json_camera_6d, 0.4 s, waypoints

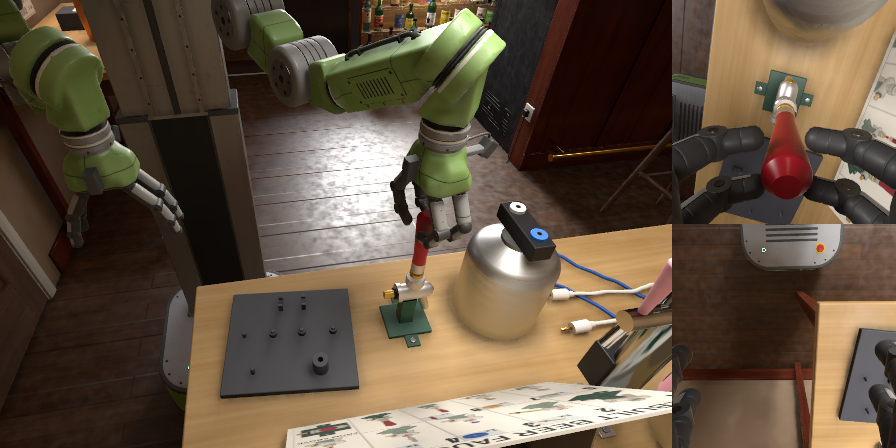R -332 3 663, 0 74 67, 98 -13 15, 126, tips 18 -74 147, 18 74 147, -18 74 147, -18 -74 147. L 131 8 615, -1 74 67, 39 62 -68, 25, tips 19 20 131, 18 -20 131, -18 -20 131, -18 20 131. Base. Camera 644, 0 -74 -67
{"right": {"position": [-0.332, 0.003, 0.663], "rotation": [-0.196, -0.658, 0.727, 0.981, -0.128, 0.148], "gripper": 0.126, "thumb": [0.018, -0.074, 0.147], "index": [0.018, 0.074, 0.147], "middle": [-0.018, 0.074, 0.147], "ring": [-0.018, -0.074, 0.147]}, "left": {"position": [0.131, 0.008, 0.615], "rotation": [0.922, -0.255, 0.292, 0.388, 0.617, -0.685], "gripper": 0.025, "thumb": [0.019, 0.020, 0.131], "index": [0.018, -0.020, 0.131], "middle": [-0.018, -0.020, 0.131], "ring": [-0.018, 0.020, 0.131]}, "base": [0.000, 0.000, 0.000]}

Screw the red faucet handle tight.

{"right": {"position": [-0.332, 0.003, 0.663], "rotation": [-0.196, -0.659, 0.726, 0.981, -0.128, 0.148], "gripper": 0.126, "thumb": [0.018, -0.074, 0.147], "index": [0.018, 0.074, 0.147], "middle": [-0.018, 0.074, 0.147], "ring": [-0.018, -0.074, 0.147]}, "left": {"position": [0.132, 0.008, 0.615], "rotation": [0.300, -0.636, 0.711, 0.954, 0.206, -0.217], "gripper": 0.023, "thumb": [0.019, 0.019, 0.131], "index": [0.018, -0.020, 0.131], "middle": [-0.018, -0.020, 0.131], "ring": [-0.018, 0.020, 0.131]}, "base": [0.000, 0.000, 0.000]}
